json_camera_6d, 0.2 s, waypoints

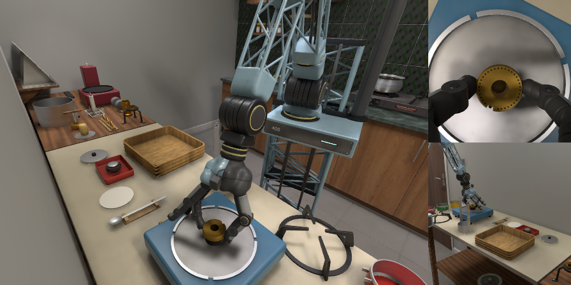R 2 204 526, -22 96 15, -89 -26 36, 51, tips 0 -38 176, 30 103 173, 0 36 178, -30 96 176. Camera 534, 3 -88 -47
{"arm": {"position": [0.002, 0.204, 0.526], "rotation": [-0.389, 0.053, -0.920, -0.894, -0.264, 0.362], "gripper": 0.051, "thumb": [0.000, -0.038, 0.176], "index": [0.030, 0.103, 0.173], "middle": [0.000, 0.036, 0.178], "ring": [-0.030, 0.096, 0.176]}}

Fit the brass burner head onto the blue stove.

{"arm": {"position": [0.003, 0.211, 0.529], "rotation": [-0.389, 0.052, -0.920, -0.894, -0.264, 0.363], "gripper": 0.037, "thumb": [0.000, -0.022, 0.172], "index": [0.030, 0.108, 0.169], "middle": [0.000, 0.012, 0.171], "ring": [-0.030, 0.095, 0.176]}}
